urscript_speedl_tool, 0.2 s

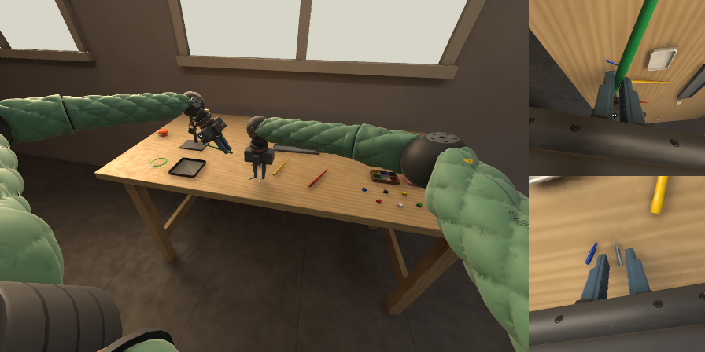R -19 517 681, 0 100 -1, 97 0 -22, 22. L -152 421 727, 52 85 -8, 45 -20 87, 9. Camera 543, 0 61 79, 100 0 0

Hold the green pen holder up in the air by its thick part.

speedl(in_tool([0.000, -0.002, 0.021, 0.00, 0.00, 0.00]), a=5) # right
rq_move(204) # right
speedl(in_tool([0.001, -0.003, -0.001, -0.01, 0.00, -0.01]), a=5) # left
rq_move(255) # left
